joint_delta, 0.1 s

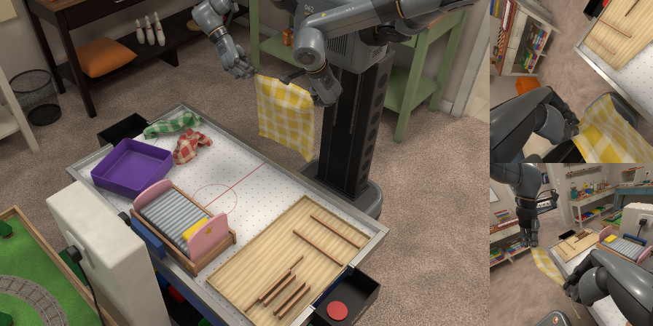R joints 46 105 -37 143 140 -47 18, 349 -110 301, -55 44 -71, 76 62 -20, 0, tips 15 43 122, 24 48 124, 6 50 126, -13 47 121. L joints 138 74 -122 136 141 -80 148, 331 132 289, -37 -52 -77, 19 -86 48, 0, tips 16 -39 124, 24 -51 125, 6 -47 125, -13 -47 121. Torso joints 630. Base. Camera 1227 751 1070, -50 -52 -69, -70 72 -4

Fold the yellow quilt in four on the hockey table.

Rt505520491i499487495m500490495r500500500 Lt504476490i499516493m500507496r500500500 B500500500
